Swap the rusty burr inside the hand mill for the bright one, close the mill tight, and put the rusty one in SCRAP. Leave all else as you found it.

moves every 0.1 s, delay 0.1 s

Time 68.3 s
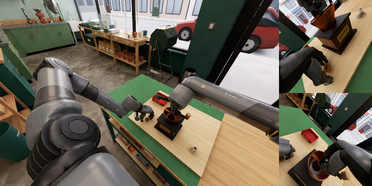C541 R549614346500600499551500586017t515531622i525565624m506563623r487540561e596552258 L514653358500600500409500458046t517488624i526426624m506425624r487460566e425547332

R517464492500498500500t508539480i498480492m500484492r500501497 L508456497500498500500
R532472480500495500500t507535482i498480492m500484492 L512455495
R540476474500494500500t507534483 L514454494500498500500
R543479472500494500500m500484492r500501499 L515454493500498501500
R542481472499494500500t506533484i498480493m500485493 L516455493500497501500
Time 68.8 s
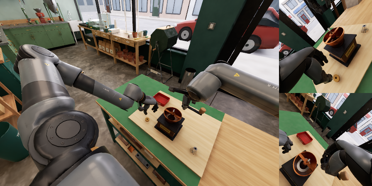C541 R561597339500600500546500589017t516532622i525566624m506564623r487541557e606545246 L519629356501600500411501455040t517482624i526426624m506425624r487460566e421536327

R540481473499494500500 L518457492500497500500
R540481475499494500500 L525463490500496500500
R541481475499494500500 L532470488500494500500
R542481474500494501500 L539478486499493500500e529495520
R542481473500494501500 L543485485499493500500e537495523
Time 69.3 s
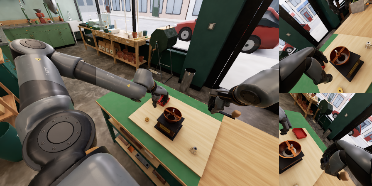C541 R585586325501600500535500594017t517532622i525566624m506564623r487542557e619542223 L531608351500600500414500448040t517482624i526426624m506425624r487460566e424532328

R541483474499495500500 L540493487500493500500e539497521
R536488477499495500500 L532501489501494500500
R522500485 L517509493
R510510494500499499500 L505514498
R502509499500499499500 L499510501
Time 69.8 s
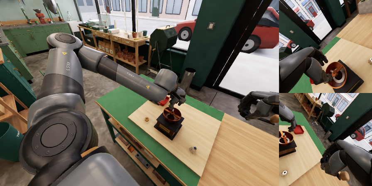C541 R604580312499600500526500596017t517532622i525566624m506564623r487542557e621541203 L549605345499600500420500439040t517482624i526426624m506425624r487460566e442531339

L498504501
hold
hold
hold
R500500500
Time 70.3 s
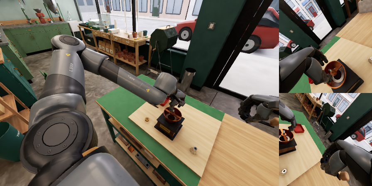C541 R605582312500600500526500597017t517532622i525566624m506564623r487542557e622542202 L549608345500600500420500440040t517482624i526426624m506425624r487460566e443532339

R500500500 L500504500500499500500
L501511501500498500500
L501520501500498500500
L501527500500498500500
L500527501
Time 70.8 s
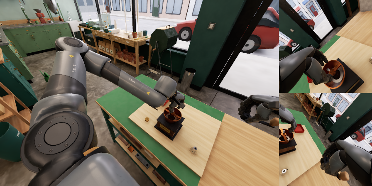C541 R605582312500600500526500597017t517532622i525566624m506564623r487542557e622542202 L550613345500600500422500438040t517482624i526426624m506425624r487460566e445534340

R499499500 L499522501
L499514500
Rt507533484i498479492m500484492r500501500
hold
hold
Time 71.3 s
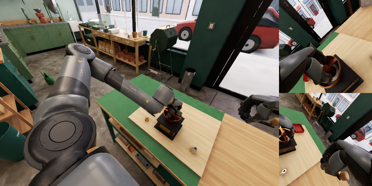C541 R605582312500600500526500597017t517532622i525566624m506564623r486542557e622542202 L550623345500600500422500437040t517482624i526426624m506425624r487460566e447540342

hold
hold
Rt505534483 L500499500
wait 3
Lt500494499i500505500m500505500
Lt500488499i499510500m500511500
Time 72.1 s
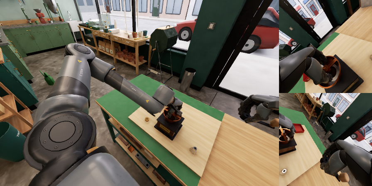C541 R605582312500600500526500597017t518532622i525567624m506563623r486543557e621542202 L550622345500600500422500437040t517482624i526426624m506425624r487460566e447539342

Lt500488500i499511501m500511501
Lt500498500i500500501m500501500
Lt501494499i500502499m500501499r500500498
Lt501488497i500504498m500503498r500500497
Rt504534483i498478491 Lt501482495i499510497m500510497
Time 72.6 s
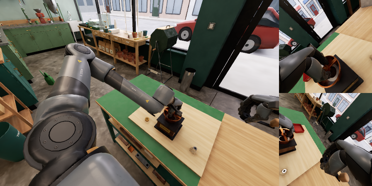C541 R605582312500600500526500597017t518532622i525567624m506563623r486543557e622542202 L550622345500600500422500437022t517472623i525433625m506433624r487460566e447539342

Lm500508498r500500497
L501495501r500500497
L500488501
Rt505536482i498477491m500484492 L500477500t502485495r500500497
L500468500e494482494
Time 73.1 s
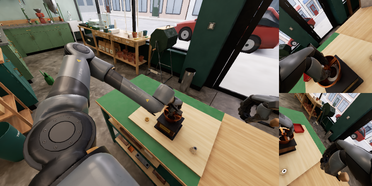C541 R605582312500600500526500597017t518532622i525566624m506563623r486543557e621542202 L550620345500600500422500437015t517469623i525437624m506438624r487460561e446538341

L500463500
L500462500r500499498
L500461500
L499461500
L492465509500502500500t502486496r500499499
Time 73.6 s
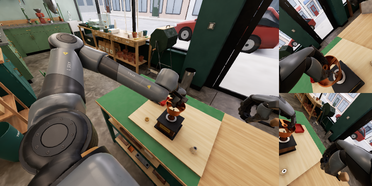C541 R605582312500600500526500597017t517532622i525566624m506564623r486543557e621542202 L550601346500600500422500437015t517468623i525436624m506437624r487459558e442530338

L481475523500505500500
Rt504535483 L475492531500507500500
L475515530500506500500
L479532527500505500500
L482540524500505500500e494507499
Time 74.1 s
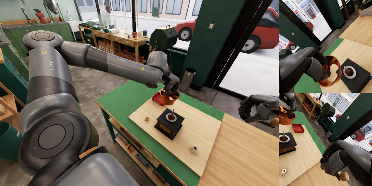C541 R605582312500600500526500597017t517531622i525566624m506564623r486543557e622542202 L541594357500600500417500444015t517468623i525436624m506437624r487458557e431528332

L484541521500505500500e498506501
L484542519500504500500
L484542519500504500500
L483541520501504500500
L483541521501504500500
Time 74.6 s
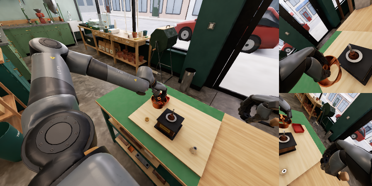C541 R605582312500600500526500597017t516531622i525566624m506564623r486543557e621542202 L531618369500600500412499452015t517468623i525436624m506437624r487458557e430533333

L484541520500504500500
L488539515500504499500
L494534508
L498526502
Rt506534484i498478492 L499516500
